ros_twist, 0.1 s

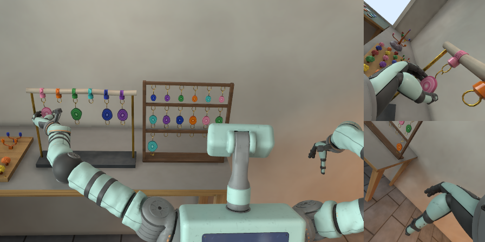R 386 -357 1024, 0 0 -100, 100 0 0, 81, tips 13 -10 103, 18 89 104, 3 90 105. L 719 678 1044, 100 -1 0, -1 -99 12, 45, tips 14 -10 105, 18 -67 105, 3 -68 106. Base. Camera -585 250 1707, 88 -9 -47, -8 -100 6

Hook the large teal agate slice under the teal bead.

right_twist: {linear: {x: 0.000, y: 0.000, z: 0.000}, angular: {x: 0.00, y: 0.00, z: 0.00}}
right_gripper: {position: 0.081}
right_thumb: {thumb_x: 0.000, thumb_y: 0.000, thumb_z: 0.000}
right_index: {index_x: 0.000, index_y: 0.000, index_z: 0.000}
right_middle: {middle_x: 0.000, middle_y: 0.000, middle_z: 0.000}
left_twist: {linear: {x: -0.019, y: -0.002, z: -0.001}, angular: {x: 0.00, y: 0.00, z: 0.00}}
left_gripper: {position: 0.045}
left_thumb: {thumb_x: 0.000, thumb_y: 0.000, thumb_z: 0.000}
left_index: {index_x: 0.000, index_y: 0.000, index_z: 0.000}
left_middle: {middle_x: 0.000, middle_y: 0.000, middle_z: 0.000}
cmd_vel: {linear: {x: 0.000, y: 0.000}, angular: {z: 0.00}}
